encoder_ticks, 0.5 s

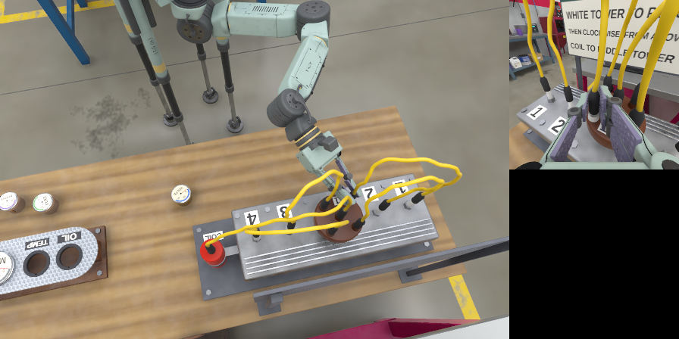R joints -48 98 76 102 142 67 -68, 944 -11 250, 94 8 -33, 9 -100 1, 17. Torso joints 568. Base. Camera 1036 -333 1022, -32 21 -92, 57 82 -1
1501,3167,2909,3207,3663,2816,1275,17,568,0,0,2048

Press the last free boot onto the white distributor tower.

1501,3149,2926,3213,3679,2812,1266,0,568,0,0,2048
